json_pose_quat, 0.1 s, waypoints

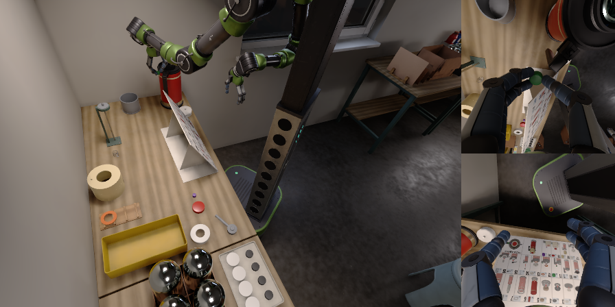R 224 -44 265, 0 0 -100, -94 33 0, 92, tips 0 -55 146, 12 54 147, -12 54 147. L 626 84 315, -1 0 -100, -49 -87 0, 12, tips 0 14 145, 12 -15 146, -12 -16 147. Base. Camera -265 960 1041, 27 -61 -74, -85 -51 11
{"right": {"position": [0.224, -0.044, 0.265], "rotation": [0.001, 0.579, -0.815, -0.001], "gripper": 0.092, "thumb": [0.000, -0.055, 0.146], "index": [0.012, 0.054, 0.147], "middle": [-0.012, 0.054, 0.147]}, "left": {"position": [0.626, 0.084, 0.315], "rotation": [0.000, 0.967, -0.253, -0.007], "gripper": 0.012, "thumb": [0.000, 0.014, 0.145], "index": [0.012, -0.015, 0.146], "middle": [-0.012, -0.016, 0.147]}, "base": [0.000, 0.000, 0.000]}

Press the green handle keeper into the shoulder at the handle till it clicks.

{"right": {"position": [0.224, -0.045, 0.265], "index": [0.012, 0.054, 0.146]}, "left": {"position": [0.634, 0.030, 0.321], "rotation": [0.000, 0.965, -0.261, -0.005], "gripper": 0.000, "thumb": [0.000, 0.004, 0.141], "index": [0.012, -0.007, 0.143], "middle": [-0.012, -0.007, 0.144]}, "base": [-0.001, 0.000, 0.000]}
